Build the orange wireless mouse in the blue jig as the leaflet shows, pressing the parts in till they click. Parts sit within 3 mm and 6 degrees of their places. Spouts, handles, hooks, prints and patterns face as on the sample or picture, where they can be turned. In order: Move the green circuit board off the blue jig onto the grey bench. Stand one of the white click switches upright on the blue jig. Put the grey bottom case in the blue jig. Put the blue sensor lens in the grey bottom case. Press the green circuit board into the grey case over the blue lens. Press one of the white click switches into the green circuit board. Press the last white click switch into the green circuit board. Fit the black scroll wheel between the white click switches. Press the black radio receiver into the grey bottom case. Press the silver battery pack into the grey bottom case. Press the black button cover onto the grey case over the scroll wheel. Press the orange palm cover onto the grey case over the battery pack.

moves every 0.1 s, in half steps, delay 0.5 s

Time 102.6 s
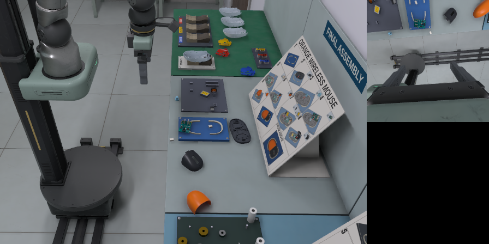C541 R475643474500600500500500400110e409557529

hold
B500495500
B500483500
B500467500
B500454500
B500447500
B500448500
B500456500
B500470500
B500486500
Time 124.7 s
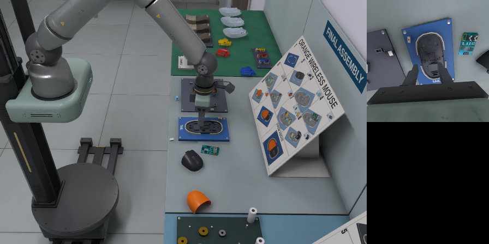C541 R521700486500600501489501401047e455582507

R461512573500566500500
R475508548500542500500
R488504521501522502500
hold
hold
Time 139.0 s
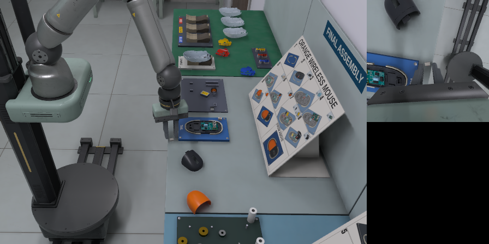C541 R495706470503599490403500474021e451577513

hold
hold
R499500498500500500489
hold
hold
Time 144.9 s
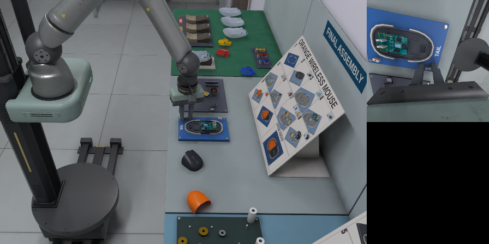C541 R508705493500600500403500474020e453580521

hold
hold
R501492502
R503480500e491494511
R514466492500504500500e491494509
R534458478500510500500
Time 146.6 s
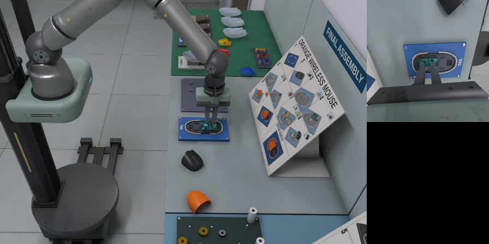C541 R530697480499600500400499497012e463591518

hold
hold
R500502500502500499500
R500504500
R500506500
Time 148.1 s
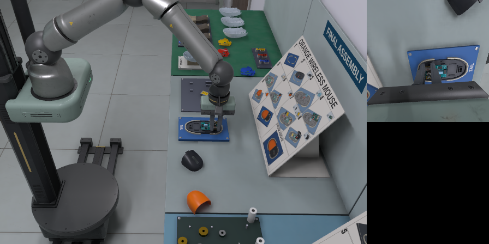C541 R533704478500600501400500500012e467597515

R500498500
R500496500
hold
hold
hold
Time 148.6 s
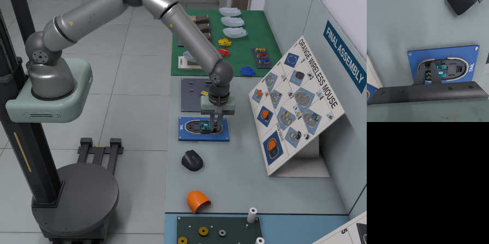C541 R533704478500600500400500500012e467596515

R500500500500500500510
R500502500500500500508
hold
hold
R500494500
R500480503
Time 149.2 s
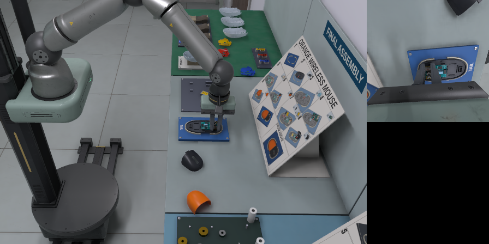C541 R533703478500600500400500500012e467596516

R503470510500504500500
R508468524500510500500
R514476537500516500500
R517488547500520500500
R519506550500522500500
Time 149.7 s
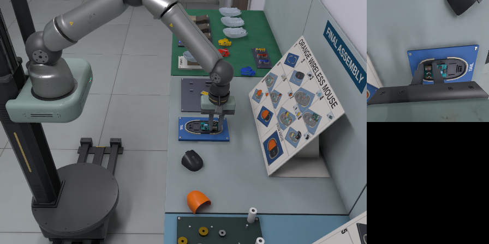C541 R533703478500600500400500500020e467596516

R519524550498522501500
R515532544500518500500
R511530532500512500500
R506522515500506500500
hold
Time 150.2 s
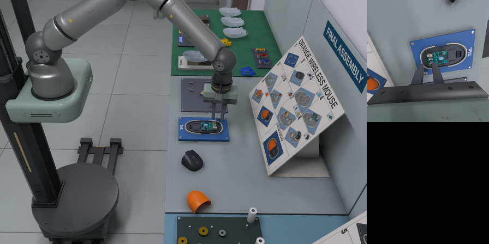C541 R536696485500600500401500511020e465594521

hold
hold
hold
R500506500500502500500
R499512498
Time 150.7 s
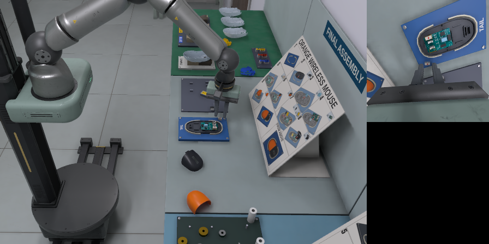C541 R539703495500600500403500525020e467599527

R499514498
R499510498
R500506500
hold
hold
hold
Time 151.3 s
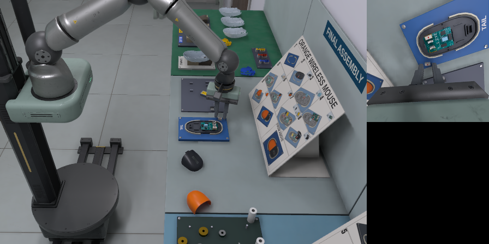C541 R539704495500600500403500526020e468600527

R500500500500500500488
hold
hold
hold
R500492500
R500480500
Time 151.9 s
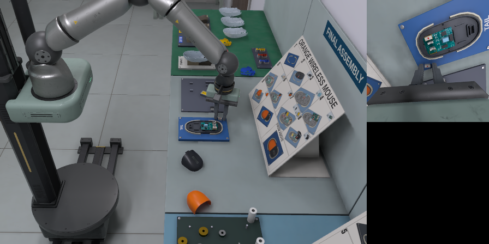C541 R539706495500600500403500526020e468601526

R494472492500492500500
R482470479500478500500
R473478470500468500500
R472492468500466500500
R480508475500474500500
R489518485500488500500
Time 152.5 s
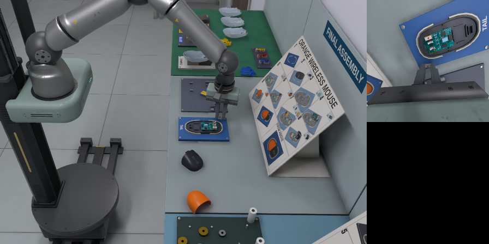C541 R539704495500600500403500526012e468599527

R498516497
R500508500
R500502500500500500500
hold
hold
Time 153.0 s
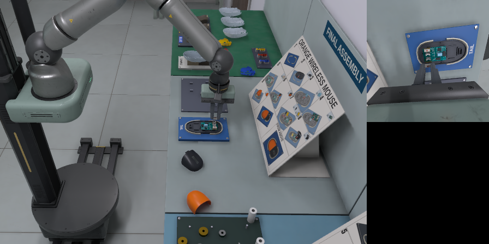C541 R534700489500600500400500503012e464593521

R502502499
R500504497
R499506498
R500506500
R500510500
R500516500
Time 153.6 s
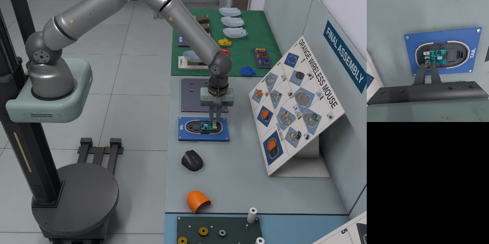C541 R533702488500600500400500500012e465594521

R500520500
R500522500
hold
hold
R500516500
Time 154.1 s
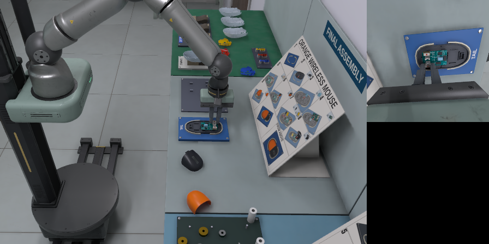C541 R533704487500600500400500500012e465595521

R500508500
R500502500
R501496502
hold
R500496500
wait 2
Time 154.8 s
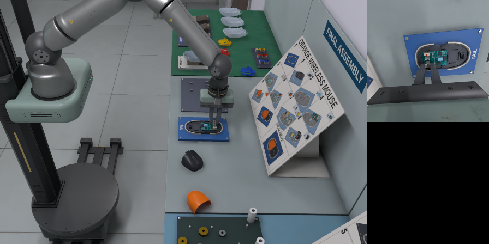C541 R533704487500600500400500500012e466595521

hold
R500500500500500500519
hold
R500502500
hold
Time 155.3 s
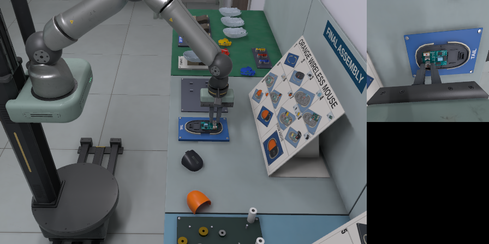C541 R533703487500600500400500500012e465595521

R500500503
R501490514500502500500
R502480533e493492527
R505484561500502500500
R507492584500502500500
R507496594500504500500
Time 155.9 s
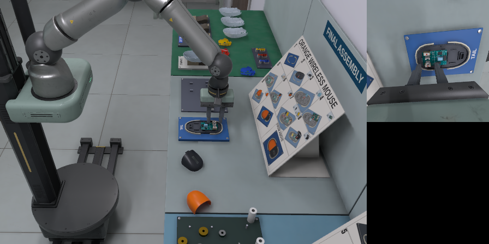C541 R533703487500600500400500500031e465595521

R506498600500504500500
R506500600500504500500
R507502599
R508500596500502500500
R506500590500504500500
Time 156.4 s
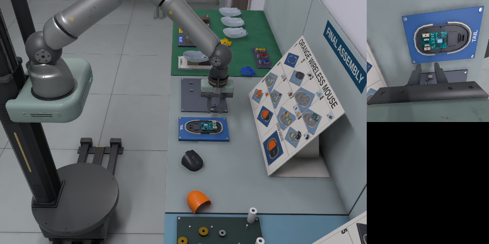C541 R534700500500600500400500502031e463593529

R503504569
R503506545
R502504520
hold
R500500500
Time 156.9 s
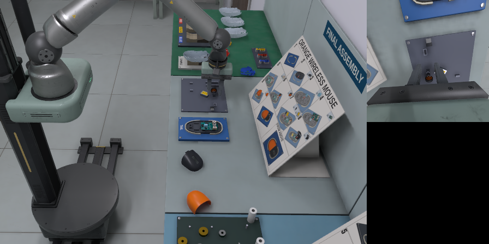C541 R536700527500600500400500505031e460594542

hold
R500502500
R500510500
R500518500500502500500
R502522499
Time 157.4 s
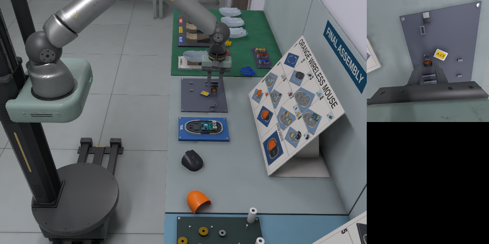C541 R536701538500600500400500506031e459596547

R502522499
R500514500
hold
hold
hold
R500500500500500500487
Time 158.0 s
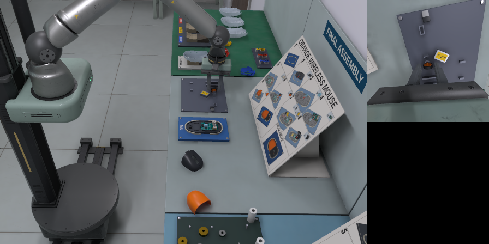C541 R536705538500600500400500507031e460597548

hold
hold
hold
R500498500500500500495
R500486500
R500472497
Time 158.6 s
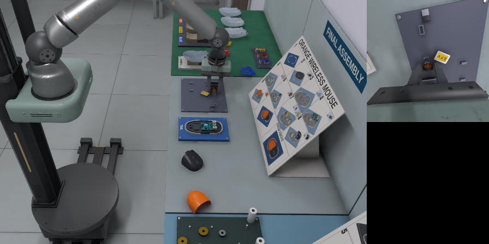C541 R536706538500600500400500507023e461598548

R498460484
R499456464500498500500
R496466434
R493486409500496503500
R492498394
R493500391500496500500
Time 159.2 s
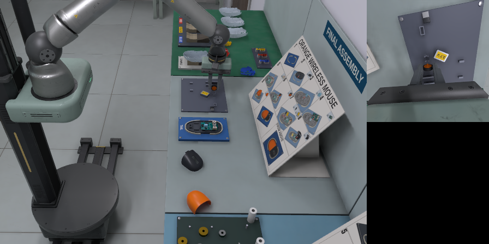C541 R536702537500600500400500507023e460596547

R493500391
R493500391500496500500e512502452
R492500394
R493502401500498500500
R495506425499498498500
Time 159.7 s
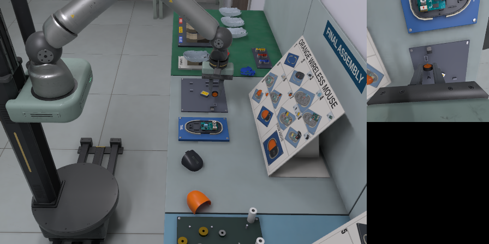C541 R535696518499600500400499504023e460591537

R498510452
R499508478
hold
hold
hold
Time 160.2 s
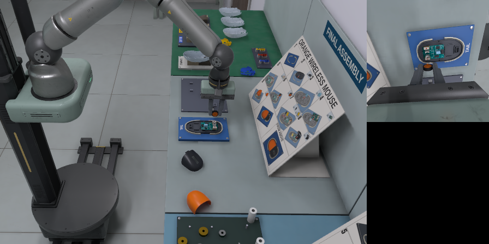C541 R533696487500600500400500501023e463592523

R500502500
R499502498501498502500
R499506498
R500510500500500500500
hold
hold
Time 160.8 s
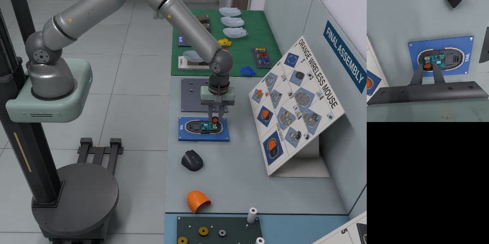C541 R533697483500600500400500501023e464593520

R501502502
R501498504
R500502503
R500506500
R500506500
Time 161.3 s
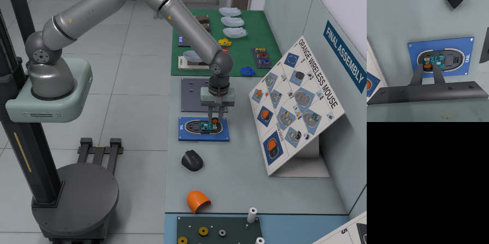C541 R533698482500600500400500500023e465593519

hold
R500506500
hold
hold
R499500498
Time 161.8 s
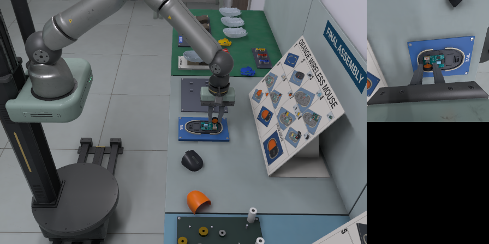C541 R533698483500600500400500500023e465593519

R499498498
R500502497
R502506499
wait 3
R498508501
R498514501
R500514500
R502510499
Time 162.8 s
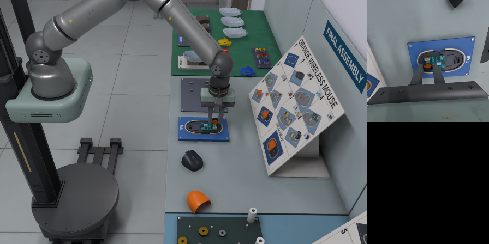C541 R533699482500600500400500500023e465594519

R500506500
R500506500
hold
hold
R500502500500500500510
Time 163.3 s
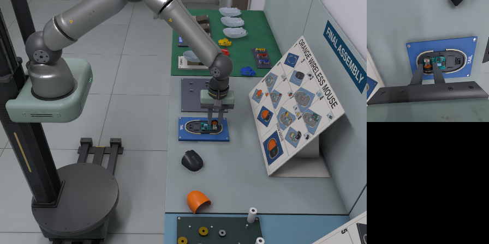C541 R533701482500600500400500500023e465594519

R500498500500500500506
R500486500
R500474500
R501472502
R501476504
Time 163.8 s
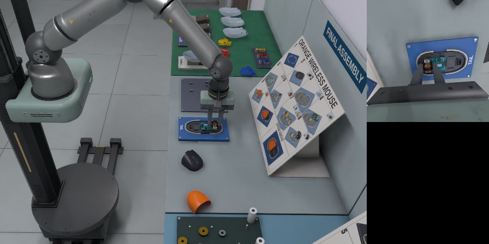C541 R533702482500600500400500500024e466595519

R500486520
R499496540
R501508563500498500500
R502516580
R499530587500498500500
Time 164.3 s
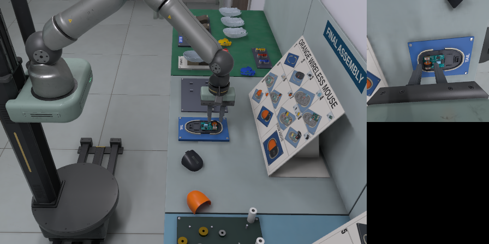C541 R533697483500600500400500500029e464593519

R500540584500498500500
R499536563500498500500
R501524539500498500500
R501510519
hold
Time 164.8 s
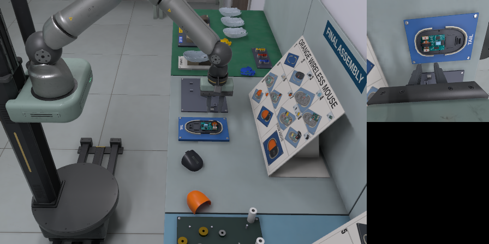C541 R533698498500600500400500499029e462591526

R500500500
hold
hold
hold
hold
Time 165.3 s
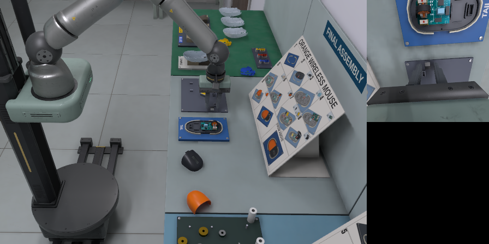C541 R533705510500600500400500498029e463594533

hold
hold
hold
R500506500500500500493
R501510502
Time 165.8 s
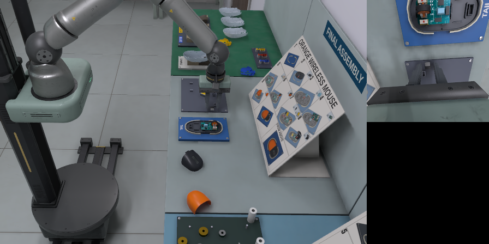C541 R533705510500600500400500498029e463594533

R501514502
R500512500
hold
R500502500
hold
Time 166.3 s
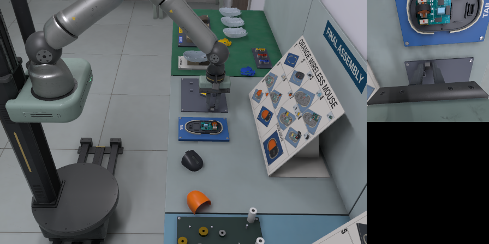C541 R533706510500600500400500498022e463594533

hold
hold
hold
hold
hold
